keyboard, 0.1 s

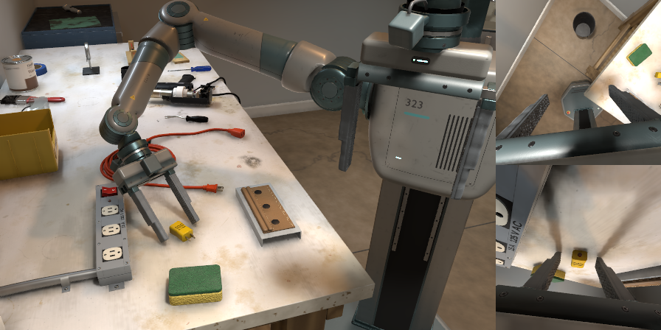R -146 591 737, 52 71 -48, 68 0 74, 74. L 195 287 470, 0 100 0, -88 0 47, 128. Camera 1510, 0 51 86, 100 -1 0

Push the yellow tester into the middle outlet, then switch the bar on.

R> a1 r1 x40
